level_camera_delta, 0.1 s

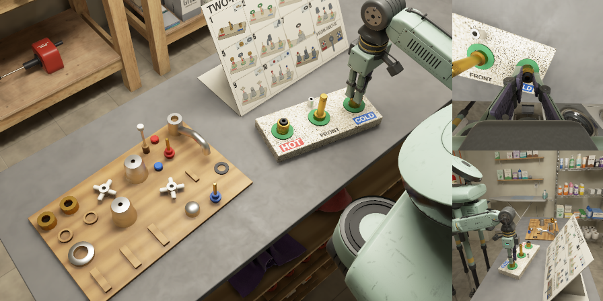R 319 859 823, 0 100 0, 76 0 65, 19. Base. Camera 943, -1 80 60, 100 1 0

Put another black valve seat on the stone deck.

R500501500500500500512 B500500500
